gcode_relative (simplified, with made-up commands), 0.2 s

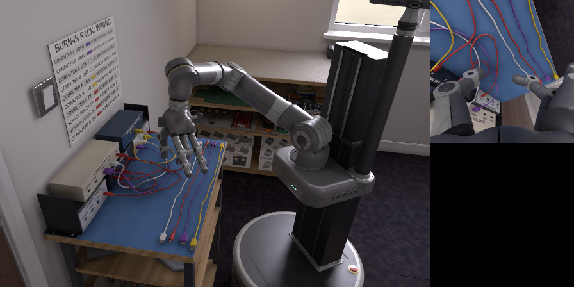R 563 -53 118, 16 11 -98, -31 95 5, 58, tips 0 -51 176, 30 125 157, 0 30 161, -30 125 157. Base. Camera 811 855 756, -34 -78 -52, -92 38 3

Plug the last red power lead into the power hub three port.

G91 G1 X13.0 Y38.4 Z-6.8 A0.1 B2.0 C7.2 S36.1
M100 (thumb) 0.0 7.8 -11.5
M100 (middle) 0.0 -9.2 0.5
